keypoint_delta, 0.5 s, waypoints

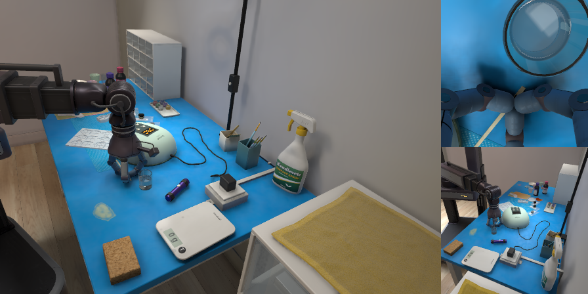R -219 508 649, 0 100 0, -75 0 -66, 1, tips 0 -9 132, 7 5 132, -7 4 132. Camera 1170, 5 50 86, 99 -11 0

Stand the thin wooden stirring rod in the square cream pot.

R500461499496500498503500503t500503499i497498498m502499498
